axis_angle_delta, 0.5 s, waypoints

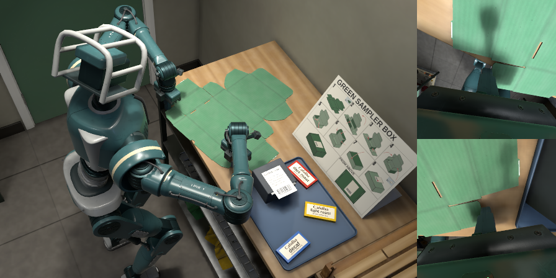R 407 -212 17, 1 -1 -100, 26 -97 2, 0. L 306 156 14, -1 1 -100, 25 -97 -1, 0. Base. Camera -161 -985 1490, 30 51 -81, 88 -47 3

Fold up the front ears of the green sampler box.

right position: -0.5 1.7 3.1; rotation: 0.96 0.20 0.19 0.8
left position: 0.4 -1.5 3.0; rotation: -0.90 -0.40 -0.18 0.8; gripper: 0.0
base: 0.0 0.0 0.0
